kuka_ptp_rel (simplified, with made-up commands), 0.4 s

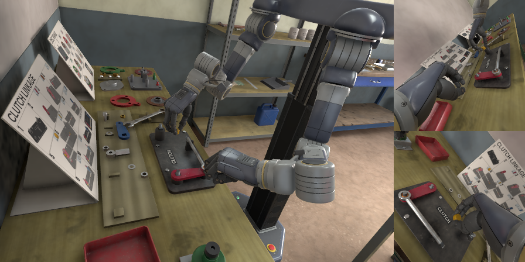R joints -5 30 -36 95 5 -83 21, 490 38 103, 0 1 -100, 93 37 0, 13, tips 14 33 124, 23 60 126, 6 61 125, -10 43 56, -22 42 51. L joints 48 28 -8 80 72 -102 -76, 480 309 128, 26 -39 -88, -50 73 -47, 3, tips 15 -37 125, 24 -56 126, 6 -56 126, -10 -40 66, -22 -39 60. Torso joints 659. Base. Camera 743 694 527, -38 -77 -51, -92 36 15

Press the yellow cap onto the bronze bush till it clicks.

R: PTP_REL {A1 -9.41, A2 4.94, A3 -3.65, A4 -5.53, A5 0.60, A6 1.05, A7 6.97}
R: GRIP(0.0)
L: GRIP(3.4)
